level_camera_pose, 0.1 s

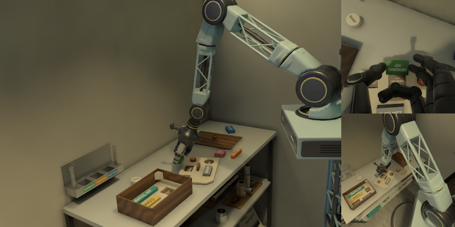R -7 760 1632, -39 91 16, 32 -3 95, 57, tips 0 -43 176, 30 46 178, 0 38 178, -30 -25 119. Camera 838, -2 31 95, 100 6 0
R498690658461591516532497595057t500500500i500500500m500500500r500500500

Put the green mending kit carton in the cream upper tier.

R508692656461591513527498596042t500505499m500495499r500500501
